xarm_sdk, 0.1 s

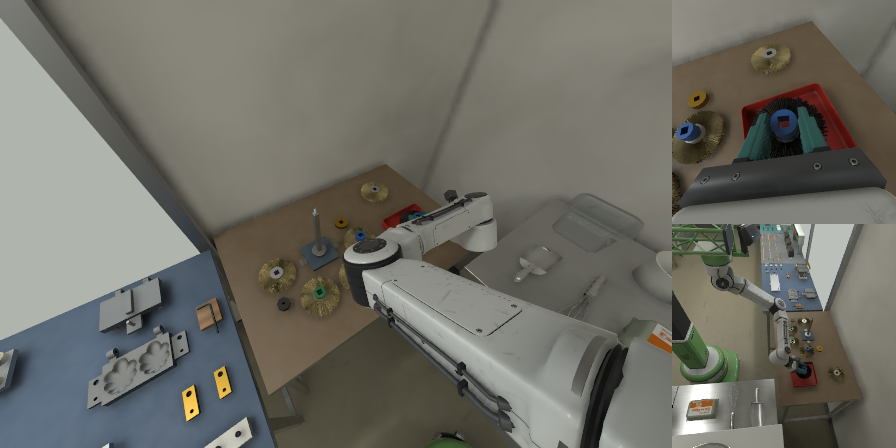R 798 -344 82, 81 -12 -57, -15 -99 0, 39. Base. Head -31 50. Camera 508 155 648, 55 -33 -77, -52 -86 0
arm.set_servo_cartesian([797.6, -343.5, 81.9, -179.8, -54.9, -8.6])
arm.set_gripper_position(354)
base.move(0.0, 0.0, 0.0)
head.move(-31.0, 50.0)

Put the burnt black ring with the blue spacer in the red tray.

arm.set_servo_cartesian([797.4, -345.1, 74.0, -179.8, -55.0, -8.6])
arm.set_gripper_position(309)
